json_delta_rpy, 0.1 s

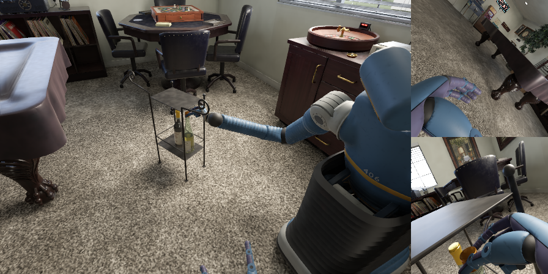R 478 -934 511, 69 -62 -37, -63 -77 12, 18, tips 16 17 145, 15 64 142, 6 37 69, -9 35 60. L 727 15 636, -3 -99 -11, -97 0 26, 116, tips 15 27 139, 23 -111 142, 6 -111 142, -11 -111 137. Camera 906 259 1270, -34 -73 -60, -91 42 0

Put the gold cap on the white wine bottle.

{"right": {"position": {"x": 1.4, "y": -0.2, "z": -0.3}, "grip": 0.03}}
